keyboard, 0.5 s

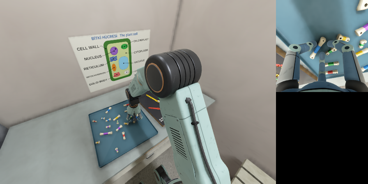R -29 616 431, 0 100 0, -92 0 39, 34, tips 0 -25 147, 22 13 147, -21 13 146. Base. Camera 646, 0 64 77, 100 0 0

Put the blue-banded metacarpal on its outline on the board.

> f11 x2 thumb 0 3 0 index -3 -2 0 middle 2 -2 0
